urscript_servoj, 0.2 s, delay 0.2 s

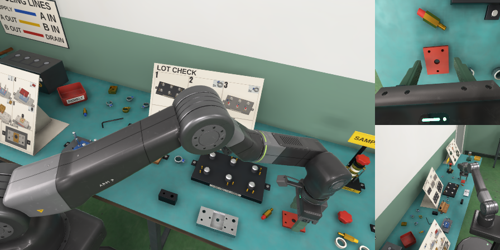R joints 56 75 34 0 71 -151, 414 -639 31, 0 0 -100, 100 9 0, 66. Torso joints 482. Base. Camera -40 -415 716, 70 23 -68, 36 -93 5
servoj([0.9739, 1.3076, 0.6011, -0.0034, 1.2309, -2.6374])
rq_move(102)
set_torso([0.482])
set_base([0.000, 0.000, 0.0000])

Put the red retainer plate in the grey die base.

servoj([0.9756, 1.3128, 0.5996, -0.0033, 1.2279, -2.6392])
set_base([0.000, 0.000, -0.0001])
